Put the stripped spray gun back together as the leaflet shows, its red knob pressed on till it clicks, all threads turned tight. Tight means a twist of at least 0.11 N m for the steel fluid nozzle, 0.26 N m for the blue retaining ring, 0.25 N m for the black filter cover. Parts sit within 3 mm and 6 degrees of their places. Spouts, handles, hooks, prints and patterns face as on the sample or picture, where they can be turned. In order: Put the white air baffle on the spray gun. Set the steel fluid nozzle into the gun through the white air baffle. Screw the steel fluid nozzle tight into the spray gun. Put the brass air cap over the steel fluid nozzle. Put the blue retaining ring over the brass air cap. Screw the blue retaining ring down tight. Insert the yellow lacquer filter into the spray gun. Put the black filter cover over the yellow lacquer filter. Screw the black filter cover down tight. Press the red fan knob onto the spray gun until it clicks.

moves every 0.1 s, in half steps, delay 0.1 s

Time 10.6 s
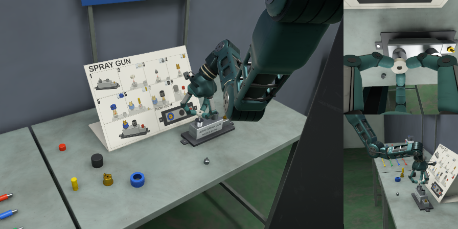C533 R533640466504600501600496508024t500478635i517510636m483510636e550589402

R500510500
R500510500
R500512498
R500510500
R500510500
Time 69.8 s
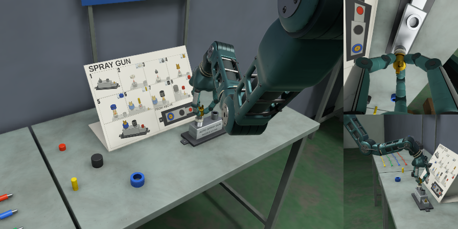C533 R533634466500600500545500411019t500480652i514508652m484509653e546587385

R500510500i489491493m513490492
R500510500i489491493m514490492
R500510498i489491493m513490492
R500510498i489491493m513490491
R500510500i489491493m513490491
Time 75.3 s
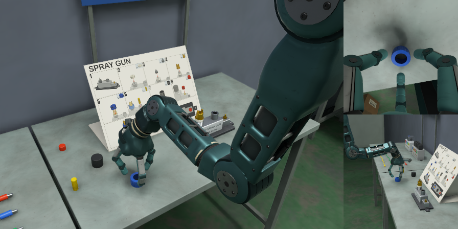C533 R483655406500600500599500483056t500464653i531518653m468519652e541600351

R500528500t500505500m504498500
R500518500t500505500i495497500m504498500
Rt500505500i495497500m504498500
Rt500505500i495497500m504498500
Rt500505500i495497500m504498500
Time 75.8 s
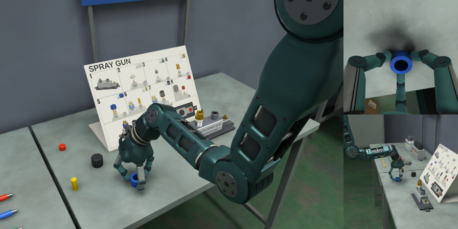C533 R483660406500600500599500483042t500472653i525514653m473515652e541600351

Rt500505500i495497500m504498500
Rt500502499i497498499m502499499
Rt500506497i492495496m508496497
Rt500510495i487492493m513493494
Rt500511496i486492493m514492494
R500498500
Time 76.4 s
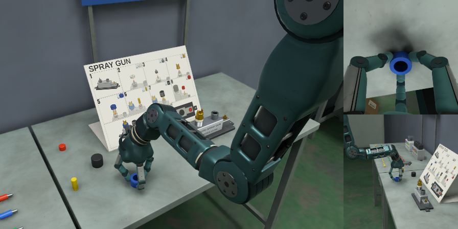C533 R483660406500600500599500483036t500474652i522513652m475514652e541600351

R500488500
R502474502
R508454510503500503500
R519438521508500507500
R532432536515500513500
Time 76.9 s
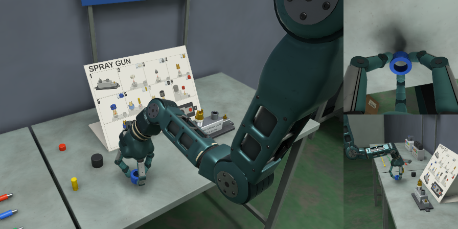C533 R483655406499600501599501483035t500475652i522512652m476514652e541600351

R543436546522498518500
R548444551526498517500
R551450555530500516500
R552454561529500512500
R557456566528498506500
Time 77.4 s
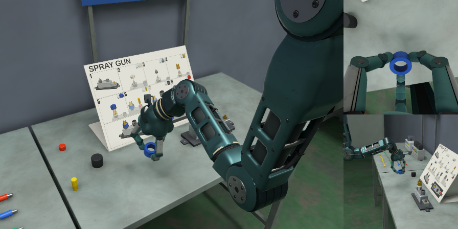C533 R493639419485597521597518486035t500475652i522512652m476514652e547601347

R558456571520498500500
R559458575511500496500
R561460577502500489500
R561464577493500487500
R559468575483500485500
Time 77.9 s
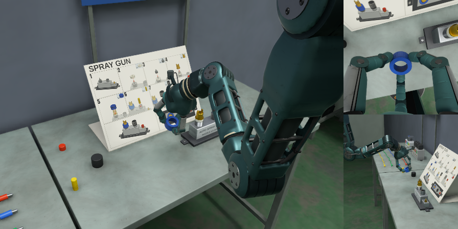C533 R509627438485593535598520490035t500475652i522512652m476514652e547599355

R557472574474500483500
R554476572470500484500
R551482569469500488500
R549494565472498492500
R545506560476498493500
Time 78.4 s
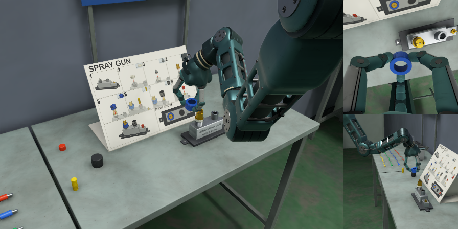C533 R524621457497599513599505488035t500475652i522512652m476514652e548587385

R535522542485500495500
R521532524491500498500
R508532509
R500522502
R500512500
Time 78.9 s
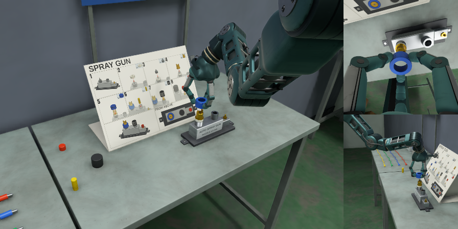C533 R532626466500600499599500489035t500475652i522512652m476514652e550576399

hold
R500502500
hold
hold
hold
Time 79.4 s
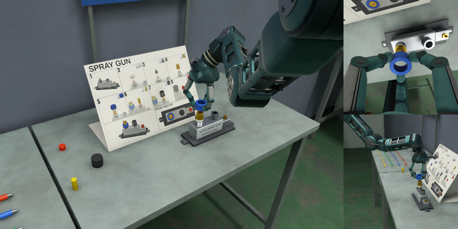C533 R532628466500600500599500489035t500475652i522512652m476514652e550577399

R498500500
R497502503
R497506503
R498510502
R500512500
R500510500
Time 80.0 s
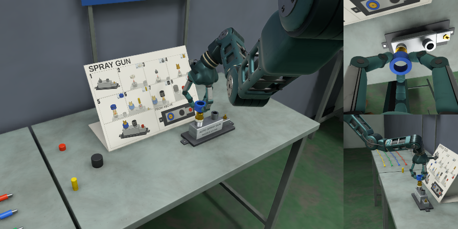C533 R532630467500600500599500489035t500475652i522512652m476514652e550577399

R500510500
R500510500
R500512500
R500512500
R500512500
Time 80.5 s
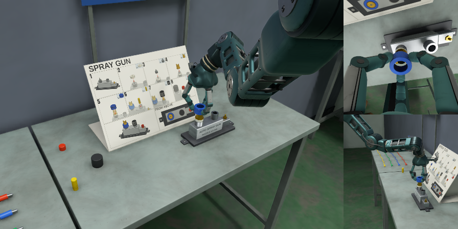C533 R532633467500600500599500489035t500475652i522512652m476514652e550577399

R500510500
R500510500
R500510500
R500512500
R500510500
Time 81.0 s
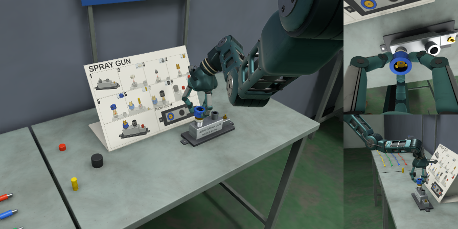C533 R532636467500600500599500489035t500475652i522512652m476514652e550577399

R500510500
R500510500
R500512498
R500510498
R502512498
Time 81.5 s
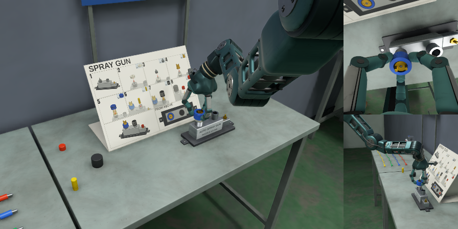C533 R532638467500600500599500489035t500475652i521512652m476514652e550576399

R500516498
R498500500t500511496i487493495m512492496
hold
hold
Rm512492495
